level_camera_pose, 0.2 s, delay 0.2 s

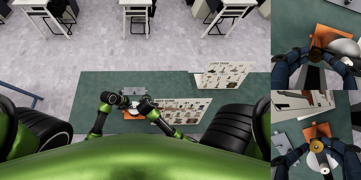R 72 776 211, 1 100 -1, -20 -1 -98, 25, tips 0 -22 144, 12 20 145, -12 21 146. L -84 776 210, -1 100 -2, 98 2 21, 27, tips 0 23 145, 12 -21 146, -12 -22 146. Base. Head 0 66. Camera 968, 0 91 41, 100 0 0
R518694303501600499480499402025t500500500i500500500m500500500 L479694302499600498598502521027t500500500i500500500m500500500 B500500500 E500500

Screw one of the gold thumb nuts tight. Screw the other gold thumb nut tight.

R518694303500600500538500408014t500509497i500494499m500493497 L479694303500600499570501571018t500493498i500506498m500506498
